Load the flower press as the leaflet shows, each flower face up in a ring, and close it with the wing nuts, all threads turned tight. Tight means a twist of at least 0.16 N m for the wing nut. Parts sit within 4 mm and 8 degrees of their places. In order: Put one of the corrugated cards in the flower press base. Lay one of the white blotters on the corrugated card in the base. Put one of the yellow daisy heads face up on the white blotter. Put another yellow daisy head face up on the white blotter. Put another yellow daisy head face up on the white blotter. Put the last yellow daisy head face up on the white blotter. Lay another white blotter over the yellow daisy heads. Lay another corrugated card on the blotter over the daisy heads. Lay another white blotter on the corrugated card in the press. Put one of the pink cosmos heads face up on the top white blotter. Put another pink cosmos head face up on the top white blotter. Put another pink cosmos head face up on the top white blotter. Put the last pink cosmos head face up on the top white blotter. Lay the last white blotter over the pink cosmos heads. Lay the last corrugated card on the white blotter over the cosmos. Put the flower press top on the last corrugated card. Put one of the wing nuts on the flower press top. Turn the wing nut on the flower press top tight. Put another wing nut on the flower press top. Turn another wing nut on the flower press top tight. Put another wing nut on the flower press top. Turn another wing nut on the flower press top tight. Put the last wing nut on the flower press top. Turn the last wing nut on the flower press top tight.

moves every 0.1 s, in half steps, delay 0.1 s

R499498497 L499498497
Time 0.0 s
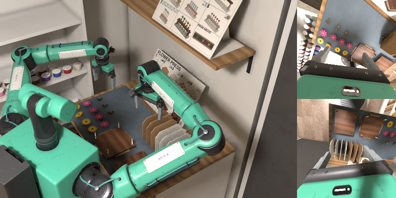C540 R500766538500600500421500561110e550725460 L444789618500600500580500439110e353745610

B495500499
B482498497
B467497495
B455496493
B450496492
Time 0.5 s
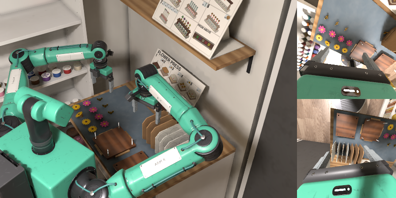C540 R496767530500600500421500562110e546725452 L441789610500600499579500439110e349745604

B452496492
B461497493
B476498496
hold
hold
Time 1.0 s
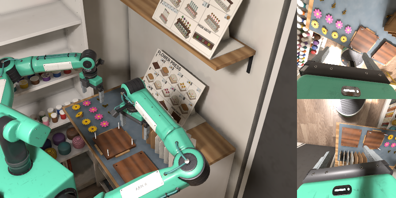C540 R486766509500600501423500563110e534725431 L432788591500600500578500437110e342746587

hold
hold
hold
hold
hold
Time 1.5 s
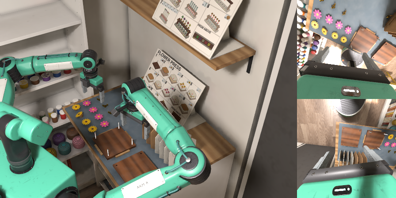C540 R486766510500600500423500563110e533725430 L433789592500600500578500437110e341745587

hold
R501496498 L501496498
R498488496e501492503 L498488496e504492500
R498476496e501480503 L498476496e502480501
R498466496e501468503 L498464496e504468500
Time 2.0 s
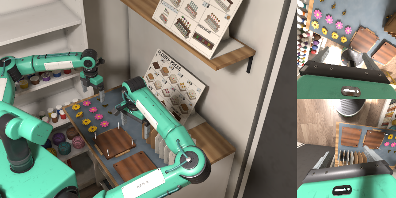C540 R486765510500600500423500563110e533724430 L433788592500600500578500437110e341745587

R499456497e501462503 L499454497e504460500
R499446497e498456503 L499446497e504454500
R499448497e498458503 L499448497e504456500
R499456497e500462504 L499454497e506460501
R499458497e501462503 L499458497e506462501
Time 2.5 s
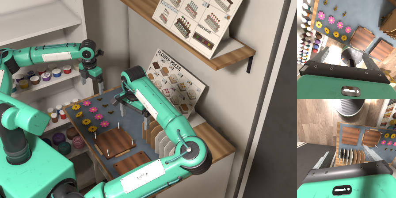C540 R486752510500600500423500563110e533713430 L433775592500600500578500437110e341734587

R499458497e501460503 L500458500e504460500
R498458499e501460503 L498458499e504460500
R498458499e500462504 L499456497e504460500
R499460497e501464503 L499460497e504462500
R499460497e501464503 L499460497e504464500
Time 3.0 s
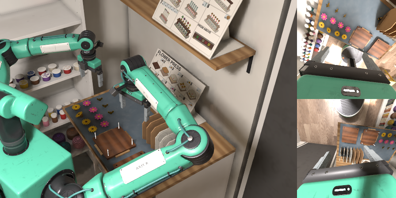C540 R486741510500600500423500563110e533702431 L433763592500600500578500437110e341722587

R499460497e501464503 L499460497e504464500
R499462497e501464503 L499462497e504464500
R499462497e501464503 L499462497e504464500
R499462497e501464503 L499462497e504464500
R498460496e501464503 L499460497e504464500
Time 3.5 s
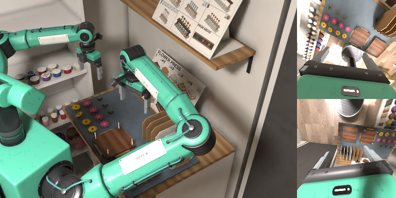C540 R486732510500600500423500563110e533691430 L433754592500600500578500437110e341712587

R498466496e502466504 L499464497e503466502
R499476497e502472504 L498476496e503470502
L499488497
hold
hold
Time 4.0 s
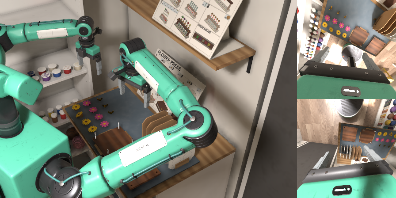C540 R486725510500600500423500563110e533683430 L433747592500600500578500437110e341704587

hold
hold
hold
R497498498
R494502503502500504500
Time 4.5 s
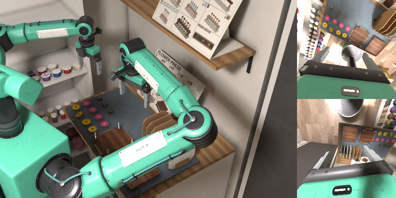C540 R486725510500600500423500563110e533683430 L433747592500600500578500437110e341704587

R485508510504498509500
R479514518507498513500
R470520524508498518500
R461524528508498523500e507526520
R453526535510498526500e507528520
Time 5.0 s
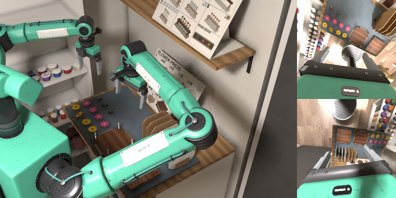C540 R480729515488599505422488562110e535687433 L433747592500600500578500437110e341704587

R447526541515500531500e508538523
R441526547516502537500e511552525
R437524551516504541500e510556526
R432522556518504545500e509562528 L499498497
R428516558518508549500e509566526
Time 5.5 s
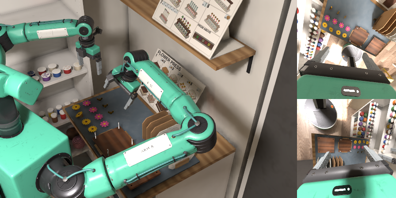C540 R465736528457589517432456559110e537697439 L433747592500600500578500437110e341704587

R432508560519512552500e508572523
R434502564520516555500e507586525
R442496566519520559500e503588523
R453492570518524561500e501592519 Le506504501
R470490573518530561500e495602518
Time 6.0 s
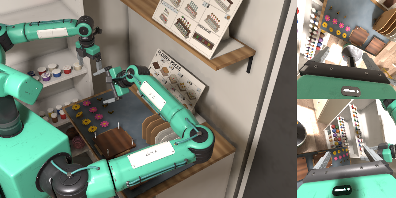C540 R448737546424553538473421555110e538716446 L433747592500600500578500437110e341704587

R485490574516536562500e494600510
R499496575512540564500e486606513
R507506577503544568500
R510520579493546574500
R507542577483546580500
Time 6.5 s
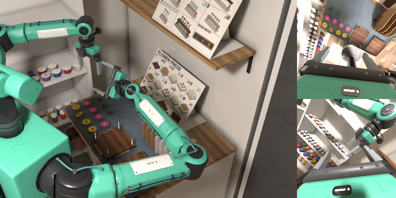C540 R446737568427502569541421546110e535742450 L433747592500600500578500437110e341704587

R504560574476544583500
R504576566472544585500e424626528
R508592555470544586500e417620522
R511602541471546584500e412614514
R516612525473548577500e409606506
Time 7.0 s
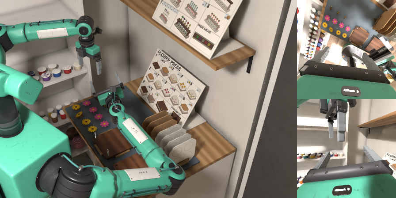C540 R448757586469481593595488529110e519774457 L433747592500600500578500437110e341704587

R525606509477552561500e413590499
R540594495480556539500e426572497
R549576482482556520500
R555564471481554505500
R557554463480552498500
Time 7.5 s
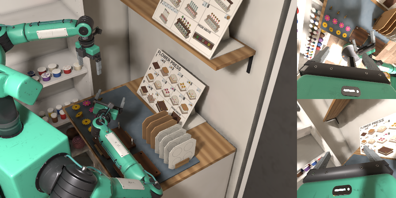C540 R457782587523496597594529479110e498796457 L433747592500600500578500437110e341704587

R552550456480550495500
R546546450478546494500
R538542448478540494500
R532540447480536495500
R526536446479534497500
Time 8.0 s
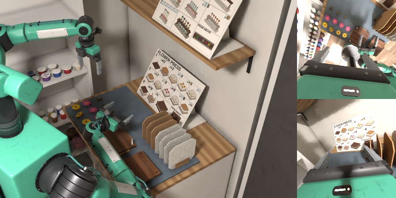C540 R469794576557511581579518442110e489803455 L433747592500600500578500437110e341704587

R520532449480530498500
R515528453482526499500
R512522459485522498500
R508516465487518499500
R505514471489514499500
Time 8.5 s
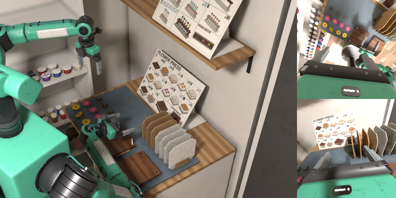C540 R474804563577523559560504420110e483808453 L433747592500600500578500437110e341704587

R504508477493510501500
R503504486497506501500
hold
hold
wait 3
R500496496
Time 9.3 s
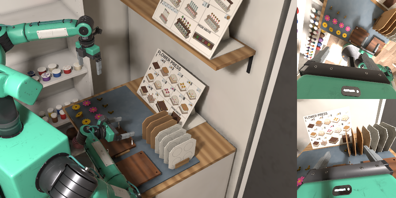C540 R475806560581526553555500416110e480809453 L433747592500600500578500437110e341704587

R499496493
hold
hold
hold
R511510504500500500460 L491520508500502500460
R521526512500500500460 L478544522500504500460
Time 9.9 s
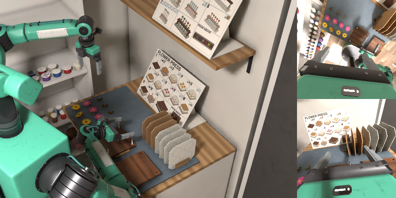C540 R475806559581526553555500416110e481809453 L433747592500600500578500437110e341704587

R532542520500500500460 L469566535500506500460
R541552525500500500460 L466576540500506500474e471532502
R544554525500500500460 L465582542500506500500
R539546520500500500470 L465580542503508499500
R525530512 L465580542503508499500
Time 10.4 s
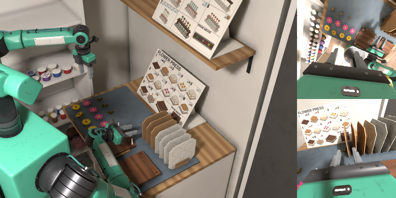C540 R484817565581526553555500416028e482808453 L425765602500600499574500433054e334712588

R511514504 L462580543500506500500
L462582543500506500500
R501500498 L462582543501508498500e485530498
R501498498 L465580542503508499500e489526499
L465580542502506501500e493526501
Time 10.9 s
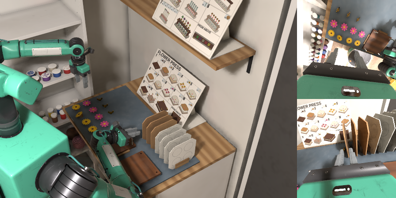C540 R487822568581526553555500416018e482808453 L416786613500600499570500428054e327722587

L465580542500506500500
L464580544500508500500
L462580543503508499500
L463582541503506499500
L467584539500506500500
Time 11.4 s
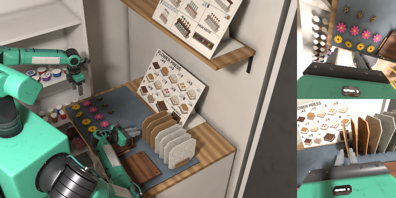C540 R487822568581526553555500416018e482808453 L404811627500600500564500423054e325730587

L472584533500508500500e522534501
L485584519503508499500e526532503
L494576506503506499500
L498550499
L499520497
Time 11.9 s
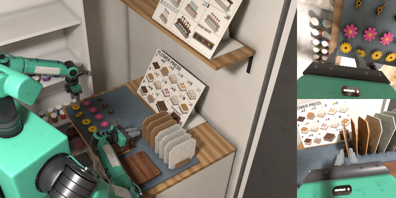C540 R487822568581526553555500416018e482808453 L398833635500600500559500419054e329740587

L500506496
hold
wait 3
L499496497
hold
L498494495
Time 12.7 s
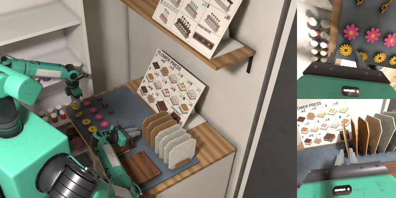C540 R487822568581526553555500416018e482808453 L398838635500600500559500419054e330741587

hold
L500494496
hold
hold
R511498501 L499498497
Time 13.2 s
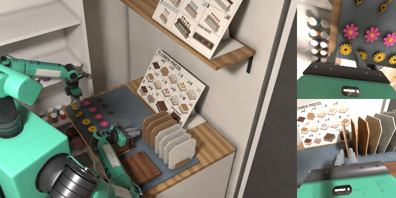C540 R487822568581526553555500416018e482808453 L398837634500600500559500419054e329741587

R520496509
R527500513
R528504516499500502500
R524504511
R515500506
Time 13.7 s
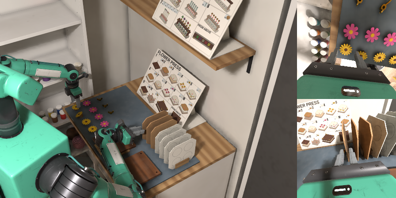C540 R493823571581526552554500416018e484806455 L398837635500600500559500419054e329741587

R508500502
hold
hold
hold
R500498496500500500482
hold
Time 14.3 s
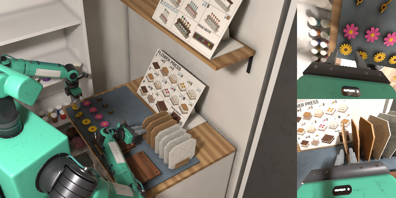C540 R495823572581526553555500416018e484806456 L398837634500600500559500419054e329741587

hold
hold
R492488493
R479470484
R462452474503500499500
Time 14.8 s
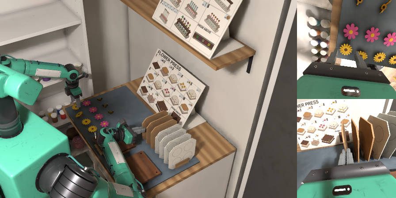C540 R494823572581527553555500416003e484806455 L398837635500600500559500419054e329741587

R447438463
R435434456503500502500
R426440451505500503500
R421450449505502503500
R420454446505502503500
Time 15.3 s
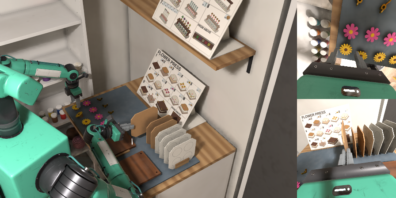C540 R479808562580526554555503417003e482809453 L398837634500600500559500419054e329741587

R419462448510502506500
R419470452519502511500
R428486464529502518500e459516486
R446506481538502526500e465516480
R464522495542502531500
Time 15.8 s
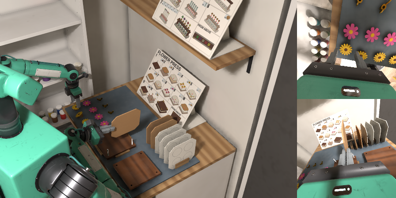C540 R458799550578526556553520417003e472813450 L398837634500600500559500419054e329741587

R475532504542502531500
R480532507542502531500
R483534506542502531500
R484534507543502529500
R484534507545500530500
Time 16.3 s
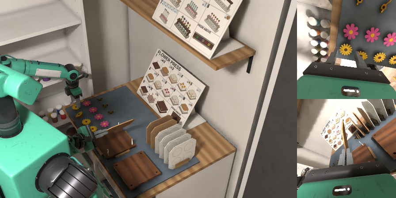C540 R450807551572524565539564433003e464818442 L398837634500600500559500419054e330741587

R484534507544500532500
R486534508542502531500
R485534510542502531500e488504493
R485532510542502531500e489502496
R487530507541502530500e486502497
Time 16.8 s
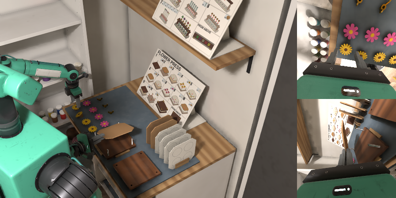C540 R447816554568516571518591462003e460821437 L398837634500600500559500419054e330741587

R486528504537502528500
R489522503529500521500
R495510502516500512500
R498502499506500506500
hold
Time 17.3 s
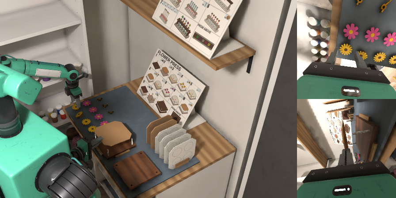C540 R443823556566508574494600495003e457821436 L398837634500600500559500419054e330741587

hold
hold
R503512499503500499500
R503526502
R502532501
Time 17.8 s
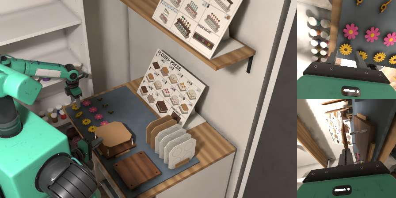C540 R444826557567507574493600496003e457821436 L398837634500600500559500419054e330741587

R501532498
R499534497
R499532497
R502526497
R502516497
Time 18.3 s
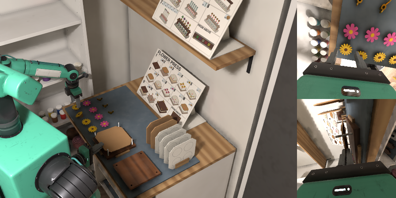C540 R444834557566507574494600497003e456821436 L398837634500600500559500419054e330741587

hold
R499500497
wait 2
R501498498500500500510
R501498498500500500506
hold
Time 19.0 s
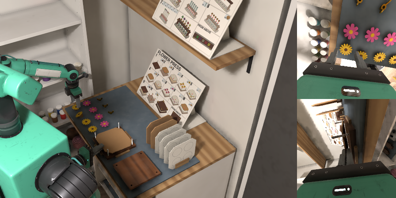C540 R444837557566507574493600496003e455821436 L398837634500600500559500419054e330741587

hold
R498498495
R485498487
R472494480498500499500
R472468480491500492500
